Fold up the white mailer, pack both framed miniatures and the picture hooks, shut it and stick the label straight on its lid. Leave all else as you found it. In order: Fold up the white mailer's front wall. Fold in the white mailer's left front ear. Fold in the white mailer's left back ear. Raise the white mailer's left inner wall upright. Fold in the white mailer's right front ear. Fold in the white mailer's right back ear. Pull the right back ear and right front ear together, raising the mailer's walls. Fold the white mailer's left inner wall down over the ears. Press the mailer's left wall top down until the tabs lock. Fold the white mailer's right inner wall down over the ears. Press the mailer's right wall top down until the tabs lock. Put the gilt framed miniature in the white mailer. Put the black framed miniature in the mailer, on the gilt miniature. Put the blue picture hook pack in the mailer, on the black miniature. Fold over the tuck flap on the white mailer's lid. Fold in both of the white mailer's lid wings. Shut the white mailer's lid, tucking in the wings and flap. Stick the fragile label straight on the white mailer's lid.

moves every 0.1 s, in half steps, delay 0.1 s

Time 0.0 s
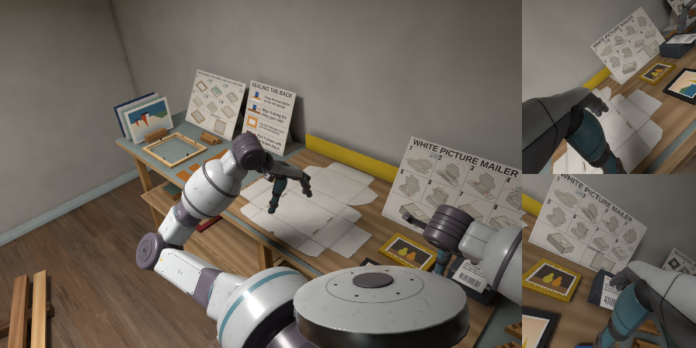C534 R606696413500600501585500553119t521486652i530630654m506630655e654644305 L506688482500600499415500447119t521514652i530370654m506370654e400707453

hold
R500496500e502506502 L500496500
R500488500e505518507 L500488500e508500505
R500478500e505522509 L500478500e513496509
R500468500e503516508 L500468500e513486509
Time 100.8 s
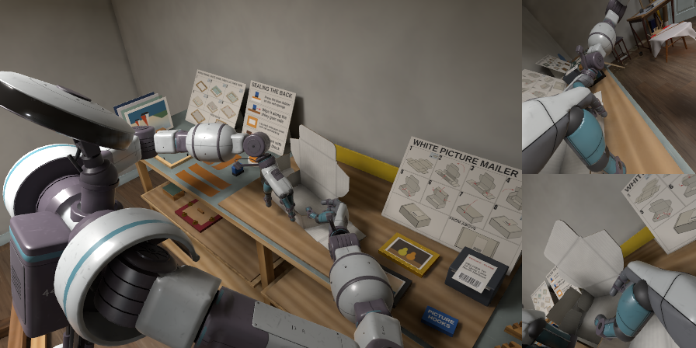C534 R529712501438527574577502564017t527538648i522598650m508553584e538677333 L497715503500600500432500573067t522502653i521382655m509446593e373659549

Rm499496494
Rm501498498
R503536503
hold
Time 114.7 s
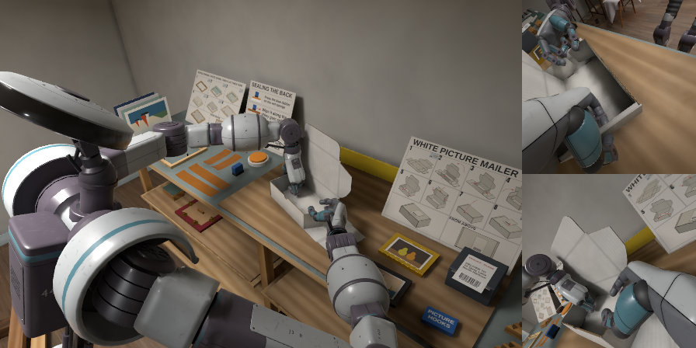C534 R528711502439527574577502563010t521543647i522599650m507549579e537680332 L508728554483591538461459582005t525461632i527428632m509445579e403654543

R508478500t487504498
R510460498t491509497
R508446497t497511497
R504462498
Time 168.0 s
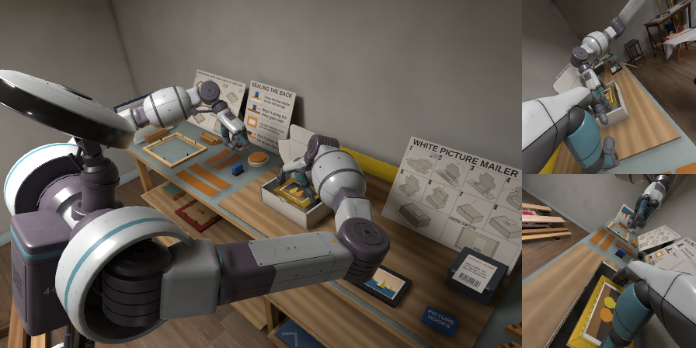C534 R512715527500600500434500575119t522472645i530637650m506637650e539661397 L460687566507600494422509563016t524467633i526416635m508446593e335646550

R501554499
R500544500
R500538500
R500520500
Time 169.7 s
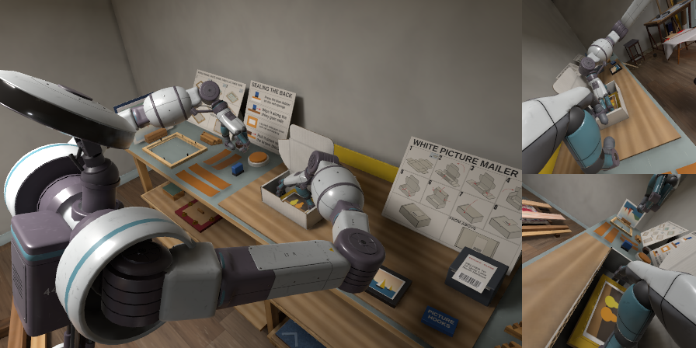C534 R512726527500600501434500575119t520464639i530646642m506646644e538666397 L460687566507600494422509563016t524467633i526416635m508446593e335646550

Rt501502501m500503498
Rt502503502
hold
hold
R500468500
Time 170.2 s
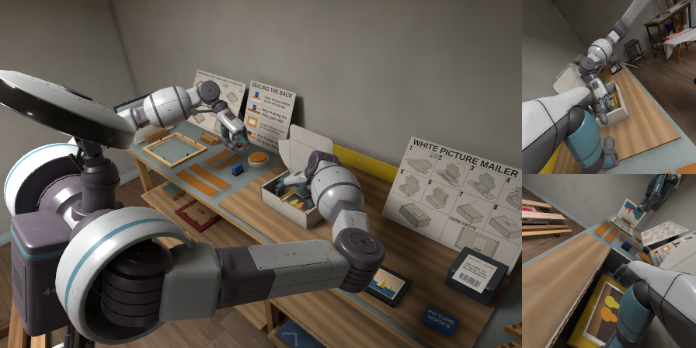C534 R512726527500600500434500575119t521467641i530649641m506650641e538666397 L460687566507600494422509563016t524467633i526416635m508446593e335646550

R500434500
R500414500e516454501
R500416497
R508414486
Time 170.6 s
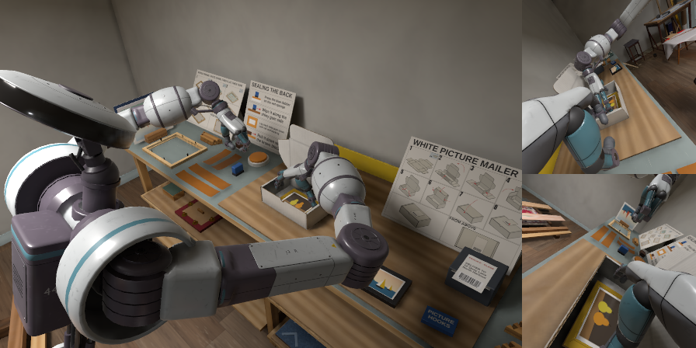C534 R512713527501600501434500575119t521467640i530649641m506649641e541658397 L460687566507600494422509563016t524467633i526416635m508446593e335646550

R518418468
R537450439e525474444
R549486414499498501500e526488421
R554506400499496501500e523500407
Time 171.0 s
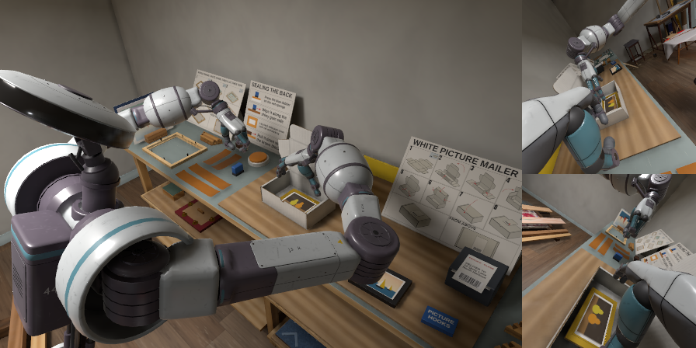C534 R517700518501600501433500575119t521467640i530649641m506649641e545653386 L460687566507600494422509563016t524467633i526416635m508446593e335646550

R554510400e519504406
R554506403499498501500e515502407
R552510402497496500500e510500409
R554508403e507498409
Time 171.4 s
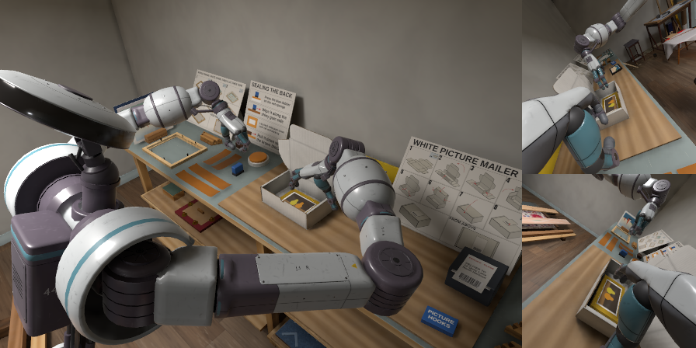C534 R529701497501600501432500573119t521467640i530649641m506649641e549653365 L460687566507600494422509563016t524467633i526416635m508446593e335646550

R555506401499498501500e503496411
R554508400499498501500e501496411
R555508401499496501500e498492414
R554510403e494492418
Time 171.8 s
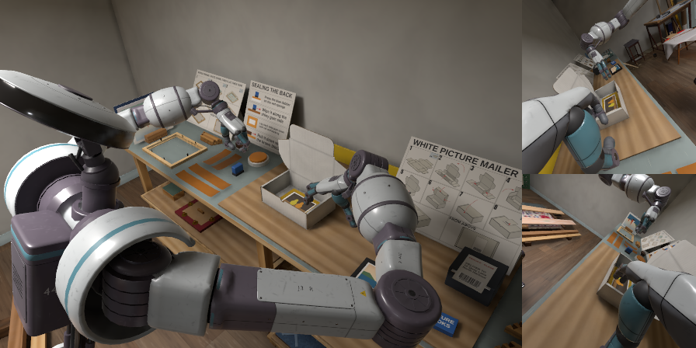C534 R540702476501600501430500572119t521467640i530649641m506649641e549652346 L460687566507600494422509563016t524467633i526416635m508446593e335646550

R554506403e491490418
R554504403497498500500e490488423
R552510402497496500500e487488426
R555506404e486486430
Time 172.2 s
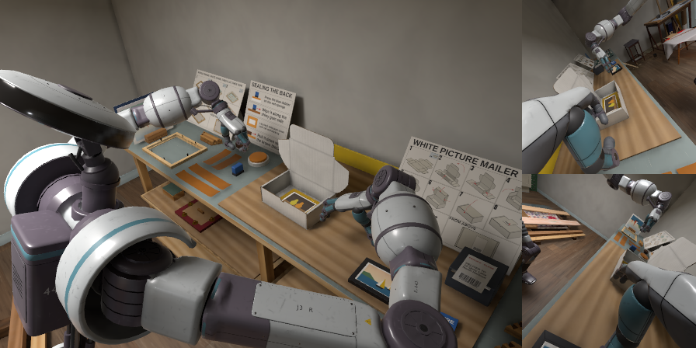C534 R551704456501600500429500570119t521467640i530649641m506649641e547650329 L460687566507600494422509563016t524467633i526416635m508446593e335646550

R555506404500498500500e484484431
R554510403499498501500e483486436
R550506410499496501500e483486444
R532502442
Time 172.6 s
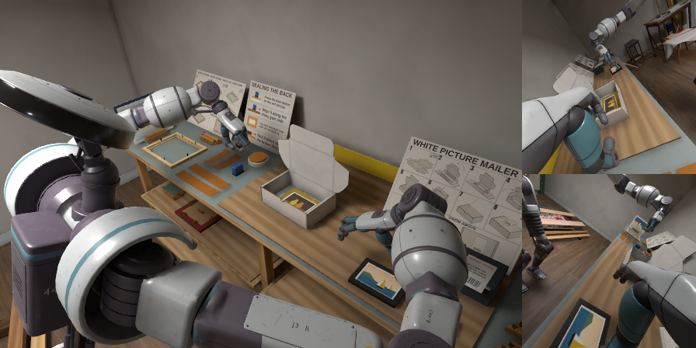C534 R563705436500600501428500569119t521467640i530649641m506649641e543647315 L460687566507600494422509563016t524467633i526416635m508446593e335646550

hold
hold
hold
hold
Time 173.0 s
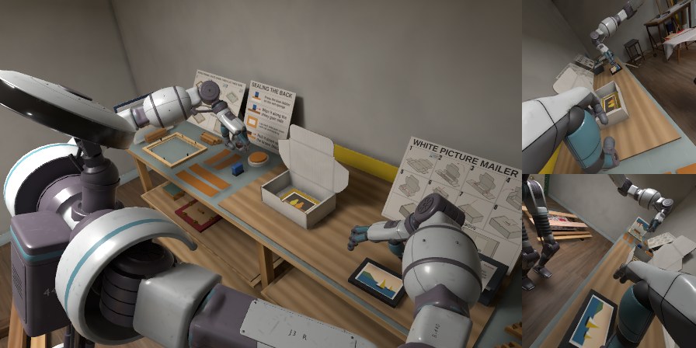C534 R566706431500600500427500568119t521467640i530649641m506649641e543647314 L460687566507600494422509563016t524467633i526416635m508446593e335646550

R501500499
hold
R501500499
hold
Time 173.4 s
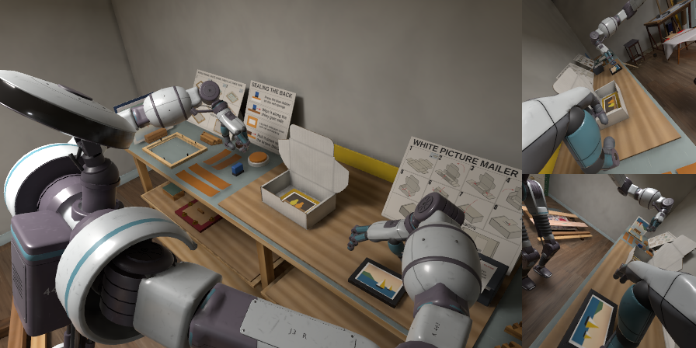C534 R566706430500600500427500568119t521467640i530649641m506649641e543647314 L460687566507600494422509563016t524467633i526416635m508446593e335646550

hold
R501536496t500498499i500502499m500502499
R501570493t500495495i500505496m500505496
R501582493t500496495
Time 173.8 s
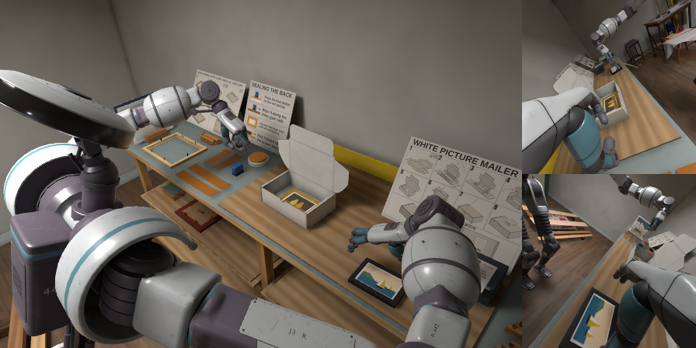C534 R566713430500600500427500568119t521464639i530651639m506652640e542649314 L460687566507600494422509563016t524467633i526416635m508446593e335646550

R503566497i500503497
R501556499
R499550499e499510504
R500530500
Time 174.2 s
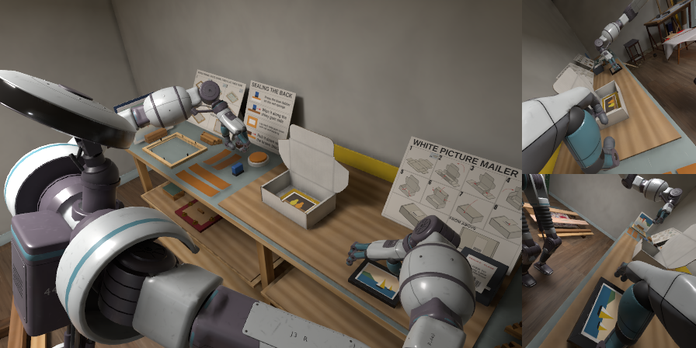C534 R566726429500600500427500568119t521462635i530654637m506654638e541653315 L460687566507600494422509563016t524467633i526416635m508446593e335646550

R500510500
hold
hold
hold
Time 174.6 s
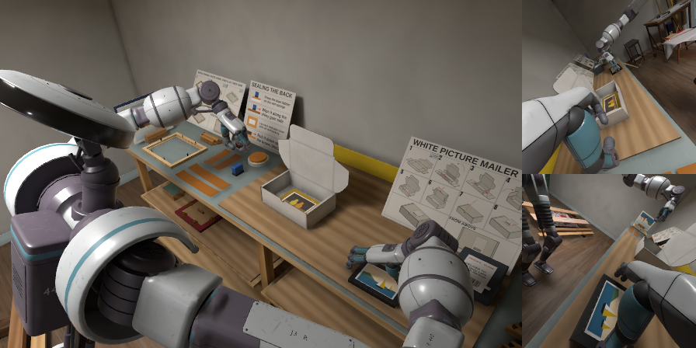C534 R566727429500600500427500568119t521462635i530654637m506654638e541653315 L460687566507600494422509563016t524467633i526416635m508446593e335646550

hold
R500500503
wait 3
Rt500503504i500496503m500496503
Rt500507506i500492506m500493506
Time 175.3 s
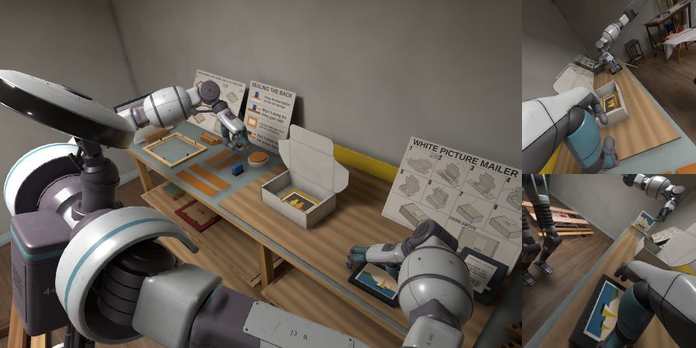C534 R566727430500600500427500568119t521462635i530654637m506654638e542653315 L460687566507600494422509563016t524467633i526416635m508446593e335646550

Rt500510507i500490508m500490508
Rt500510506i500489508m500489508
Rt500507505i500489508m500489508
Ri500489507m500489507
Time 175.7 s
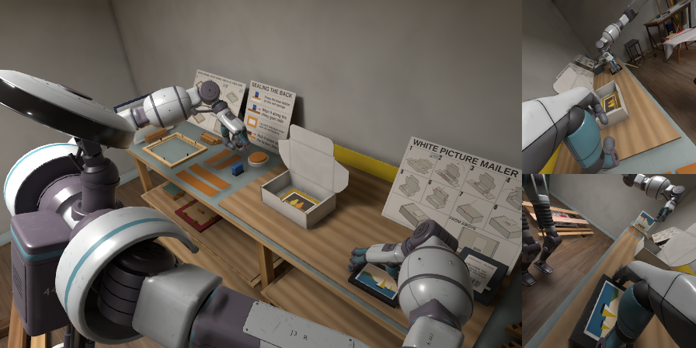C534 R566727430500600500427500568119t521473644i530642646m506642647e542653315 L460687566507600494422509563016t524467633i526416635m508446593e335646550

Rt500497499i500497500m500499499
Rt500508503i499492501m500498498
Rt501522508i499486503m500495499
Rt501526509i499483504m500492500
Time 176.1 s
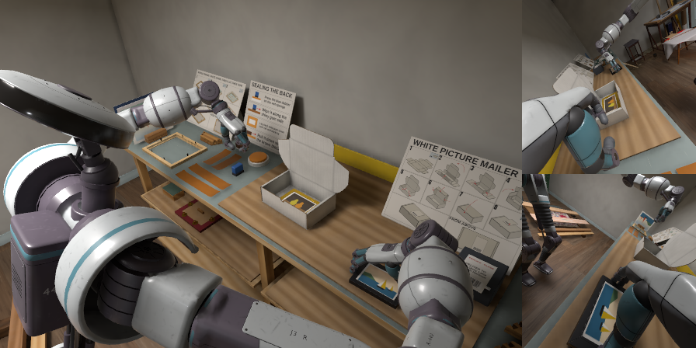C534 R566727429500600500427500568119t521472644i530638648m506639648e542653315 L460687566507600494422509563016t524467633i526416635m508446593e335646550

Rt501527509i499479507m500487504
R499500501t501533508i500477508m500487505
Rm500487504
hold
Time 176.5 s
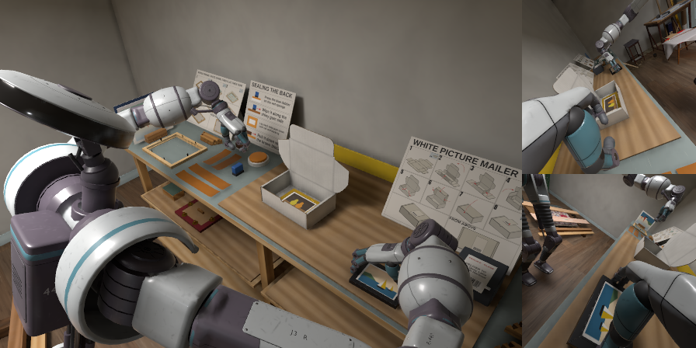C534 R566726430500600500427500568119t522473645i530637649m506637650e542653315 L460687566507600494422509563016t524467633i526416635m508446593e335646550

hold
R500466500
R499428501
R499404504500502497500t498532507
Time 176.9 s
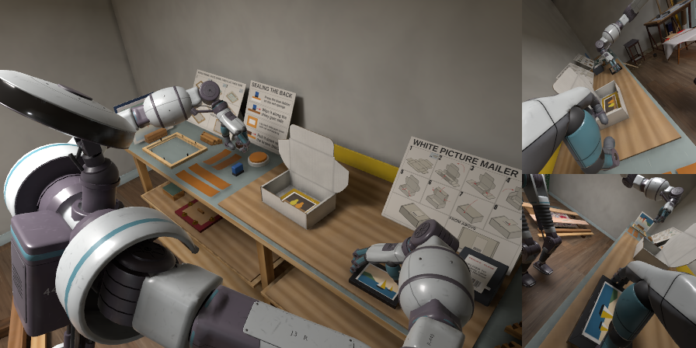C534 R566722430500600500427500568119t523474645i530638649m506638650e542651314 L460687566506600494422509563016t524467633i526416635m508446593e335646550

R492408512
R480422533e512478516
R467440562e517486537
R457470582499502501500e519502556
